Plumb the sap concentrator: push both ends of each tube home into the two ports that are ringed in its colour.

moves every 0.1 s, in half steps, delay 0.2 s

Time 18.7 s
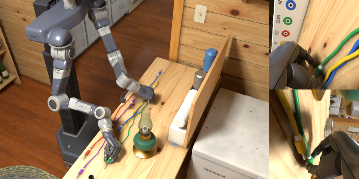C543 R468804451464564432589500453004t515532625i516559626m506543574r490540566l479539560e394782532 L522804556525585547412500547010t515472624i516435625m506457574r490459566l479461560e470773620

Rt501516496i502489495m500500497r500500497l500500497
Rt501513496l501500497 Li500505500
Rt501513496i502488496m500500497r500500497 Lt500497500i500505500
Rm500500497r500500497l501501498 Lt500497500i500505500
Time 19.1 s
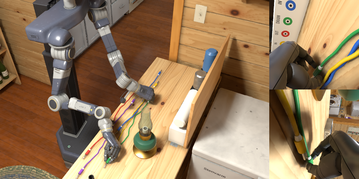C543 R468804451464564432589500453001t515534624i516558625m506544573r490540565l479539559e394782532 L522804556525585547412500547007t515470624i516438625m506457574r490459566l479461560e470773621

Ri502487495m500500497l500500498 Li501505500
Rt501513496m500500497r500500497l500500498 Lt500501500i500502499
Rt501514496m500500497r500500497l500500498 Lt501494498i502508497m500500499r500500499l500500499
Rt501514495i502487495m500500497l500501498 Lt501487496i502513495m500500497r500500497l501500497
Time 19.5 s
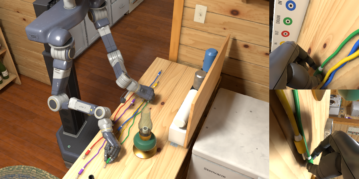C543 R468804451464564432589500453001t515535624i516558625m506544569r490540561l479540555e394782532 L522804556525585547412500547003t515468624i516442626m506457574r490459566l479461560e470773621

Rm500500497r500501497l500501498 Lt502483494i503515494
Lm500500497r500500497l501499497
Rm500501497l500501498 Lt502484495i503515494m500500497r500500497l501500498
Rr499501499 Lm500500497l500500498
